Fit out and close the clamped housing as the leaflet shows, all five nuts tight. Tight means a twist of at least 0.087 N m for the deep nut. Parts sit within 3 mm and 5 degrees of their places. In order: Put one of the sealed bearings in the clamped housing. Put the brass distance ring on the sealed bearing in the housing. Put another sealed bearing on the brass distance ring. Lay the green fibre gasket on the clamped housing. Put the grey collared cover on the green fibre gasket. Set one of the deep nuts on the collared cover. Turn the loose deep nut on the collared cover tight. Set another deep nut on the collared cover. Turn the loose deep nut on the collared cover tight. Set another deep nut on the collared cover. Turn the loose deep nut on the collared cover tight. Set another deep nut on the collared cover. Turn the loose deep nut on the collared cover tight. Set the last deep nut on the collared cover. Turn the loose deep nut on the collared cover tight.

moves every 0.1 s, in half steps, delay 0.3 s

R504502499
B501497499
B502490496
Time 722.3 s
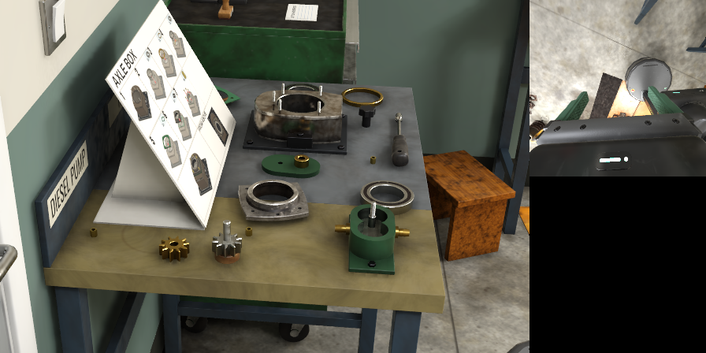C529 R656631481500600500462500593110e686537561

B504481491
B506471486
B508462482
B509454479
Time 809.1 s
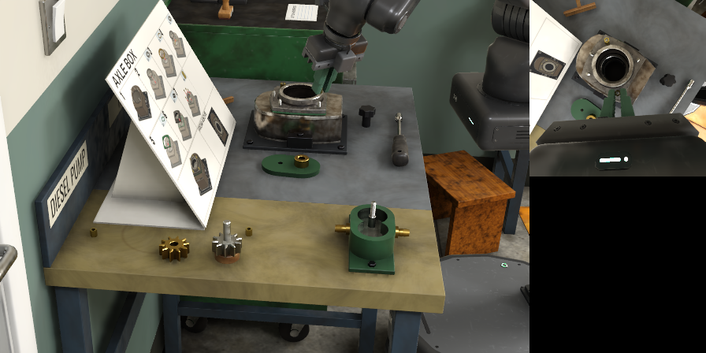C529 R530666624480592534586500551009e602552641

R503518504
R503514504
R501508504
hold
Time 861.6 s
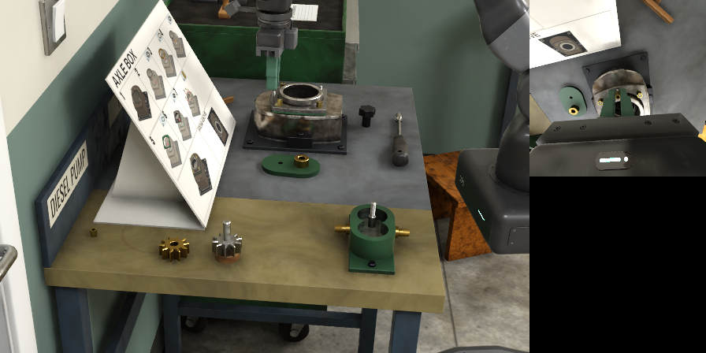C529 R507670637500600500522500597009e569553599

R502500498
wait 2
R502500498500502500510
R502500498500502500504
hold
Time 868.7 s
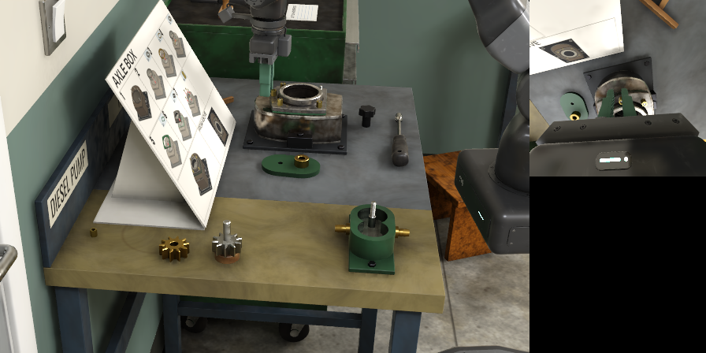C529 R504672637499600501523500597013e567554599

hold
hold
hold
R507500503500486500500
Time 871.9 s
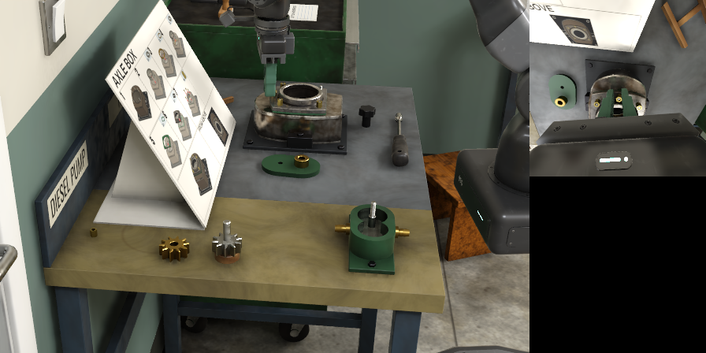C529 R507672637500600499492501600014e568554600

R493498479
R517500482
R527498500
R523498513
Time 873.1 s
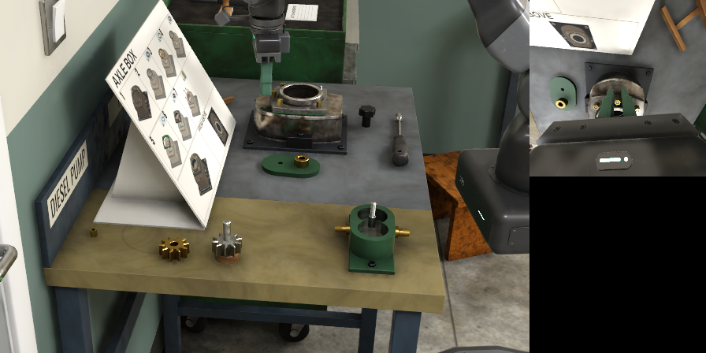C529 R503672636500600499492501600013e566555599

R519498521
R495498515
R475498507
R478498492
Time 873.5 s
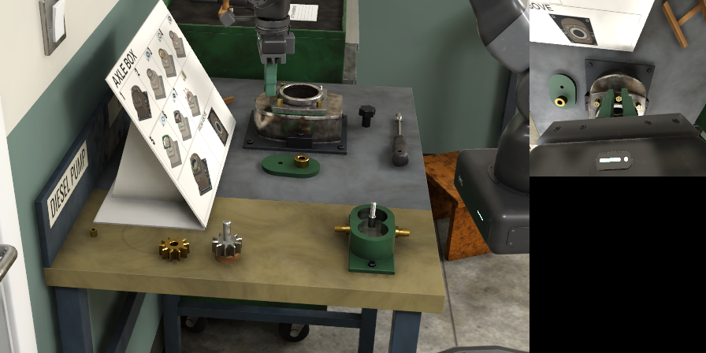C529 R506672637500600499492501600015e568554600

R493498479
R517500482
R526498499
R524498509
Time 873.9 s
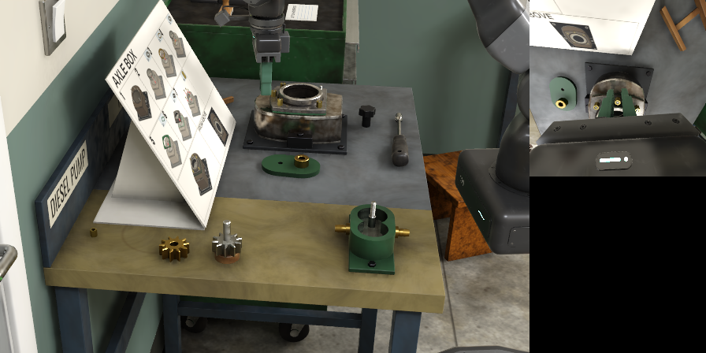C529 R504672635500600500492500600013e566555599

R523498512500502498487
hold
hold
hold
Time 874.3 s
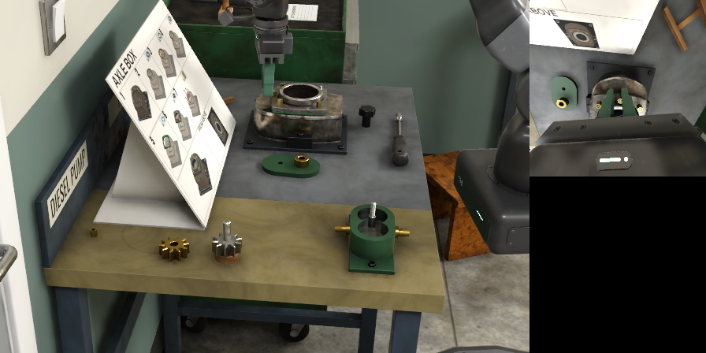C529 R505672636498600500491500600013e568554599

hold
hold
R500500500500502500500
R500500500500516500500
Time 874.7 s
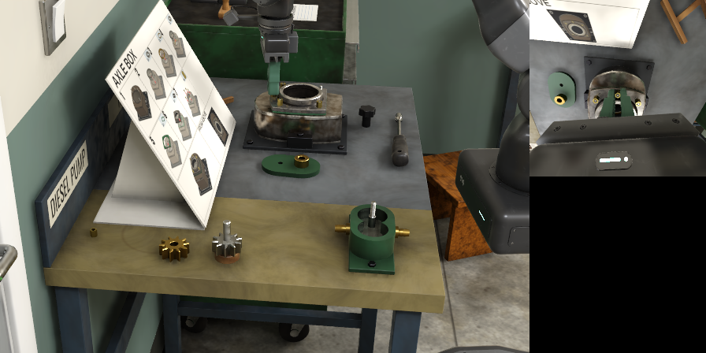C529 R507671637500600500492500600009e568554600

R500500500500530500500
R500500500500536500500
R500500500500536500500
R500500500500532502500
R500500500500530502500
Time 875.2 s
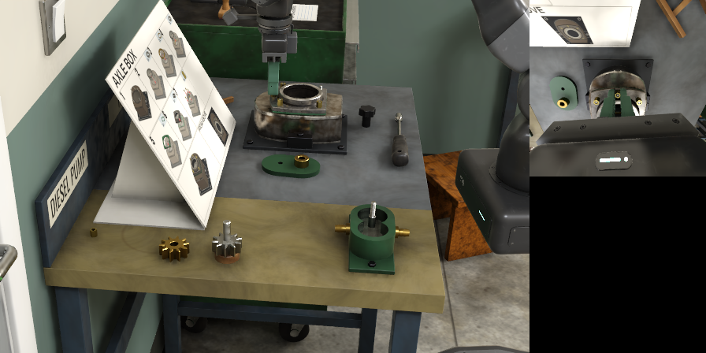C529 R507671637500600500506500600009e568554600

R500500500500526500500
R500500500500522500500
R502500500500514502500
hold
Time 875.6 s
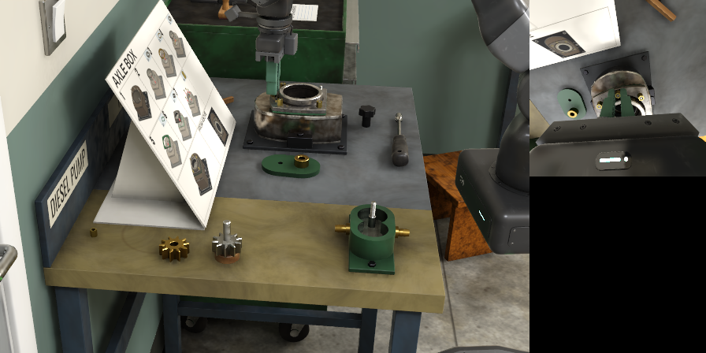C529 R507671637500600500531500595010e568554600

R502500500500502500500
hold
hold
R502500500500502500510
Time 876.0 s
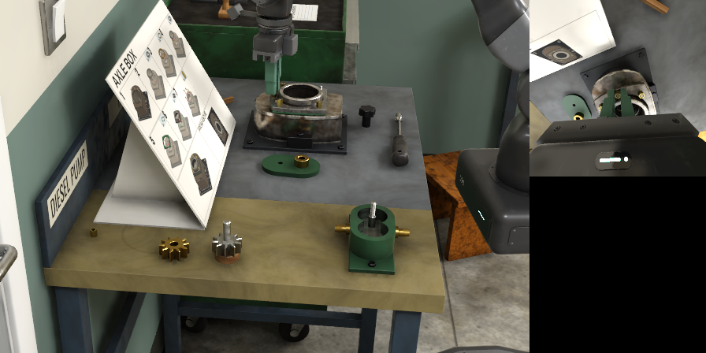C529 R507671637500600500536500593010e568554600

R502500500500502500505
hold
hold
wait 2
R502496498
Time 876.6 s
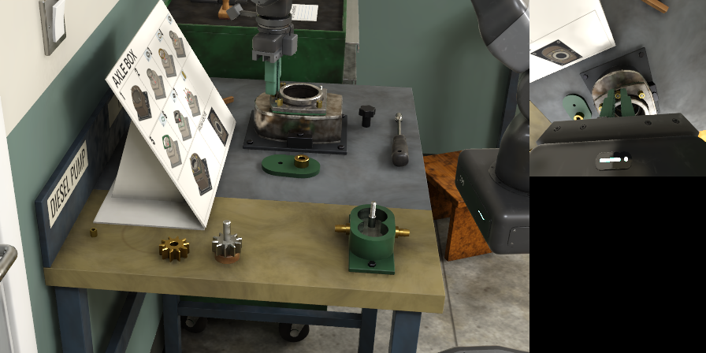C529 R507671637500600500537500593015e568554600

R501482496
R500468490500498502540
R491460459500498502540
R482462426500498502540
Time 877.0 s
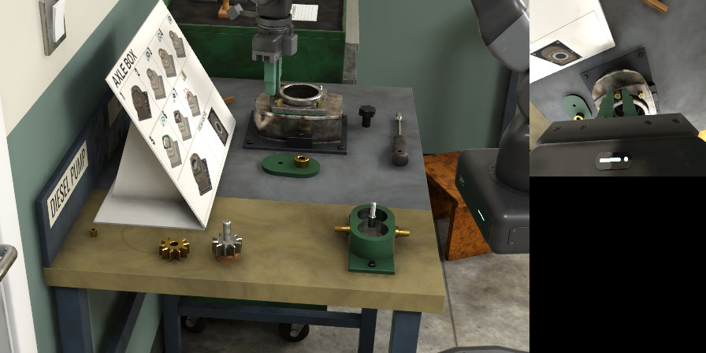C529 R507670637500600500537500593015e569554600

R475476403502498502540
R476488395503496504540
R473496391501494506540
R473498393501494506540
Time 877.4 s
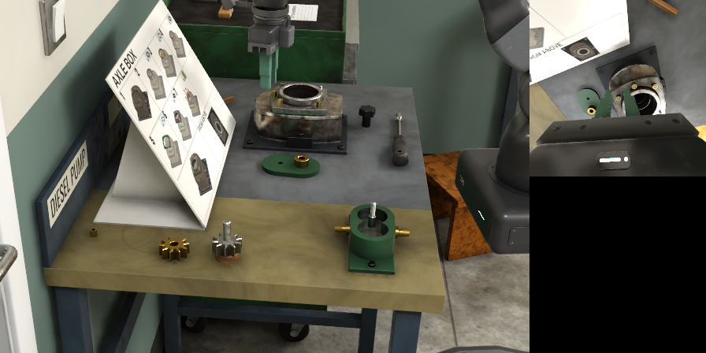C529 R502663620499600501535499594053e572550592

R473498393501494506540
R473498391501494506523
R473498391499494506500
R471498394499494506500
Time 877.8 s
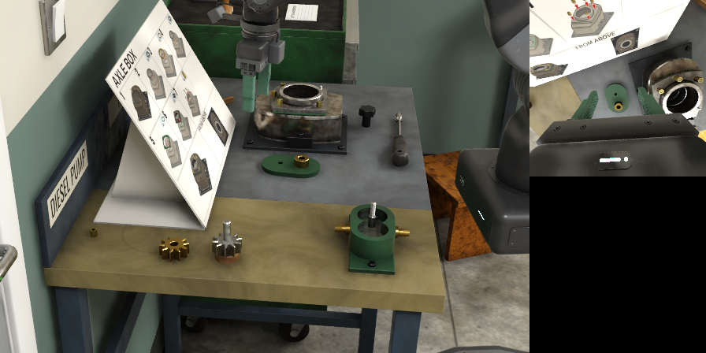C529 R496663596494600503531499595095e572549581

R471498394501494506500
R473500393501494506500
R473500393502494508500
R471498394500494508500
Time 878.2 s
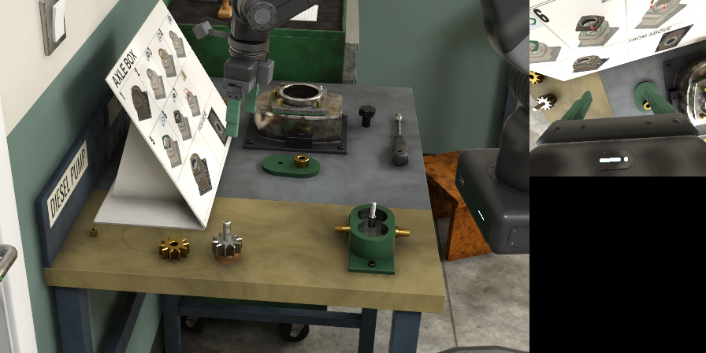C529 R489663572490599503526499596097e571550570

R471496394499494506500
R472500396501494506500
R467500394501494506500
R462498398499494506500
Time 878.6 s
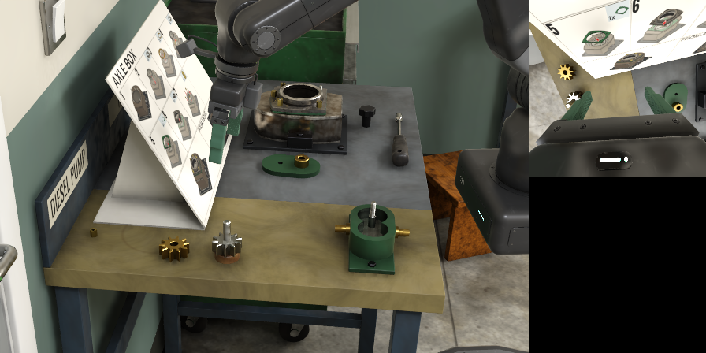C529 R484663551486599504523500597097e569554559

R451498404499494506500
R437498415499494506500
R420498431499494506500
R405498448502494508500
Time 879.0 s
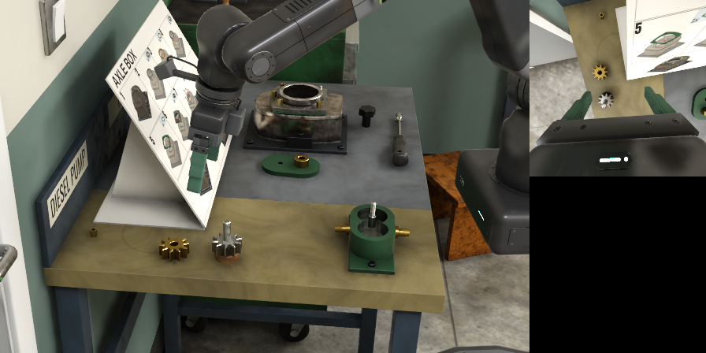C529 R475663528481598504518500598097e564561548

R397498467502494508500
R394500482499494506500
R392510494499494506500
R401526505499496506500
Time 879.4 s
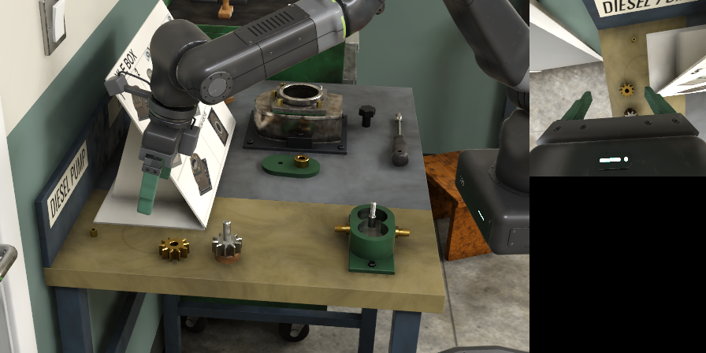C529 R452663515476597504513499599097e552576540

R434552518499496504500
R467570529499498504500
R488564531
R497548523
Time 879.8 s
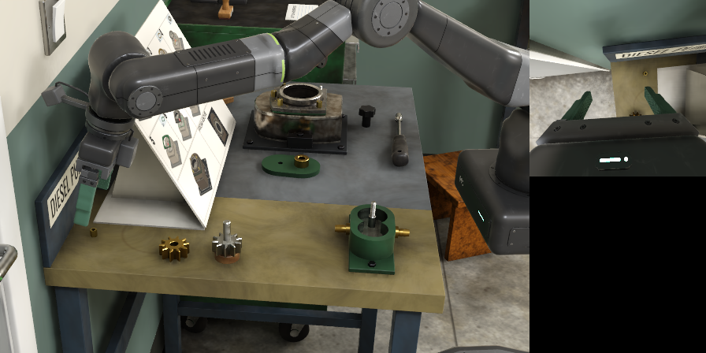C529 R434670516474597503510500599097e538598538

R499526516
R502512510
R503504504
hold
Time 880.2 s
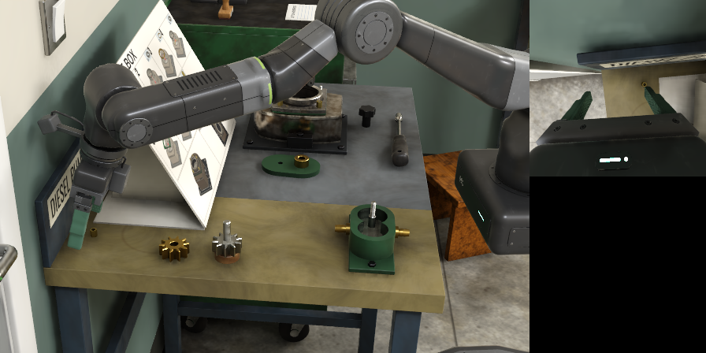C529 R432681521473596503510500599097e536602540

hold
hold
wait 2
R503498505
hold
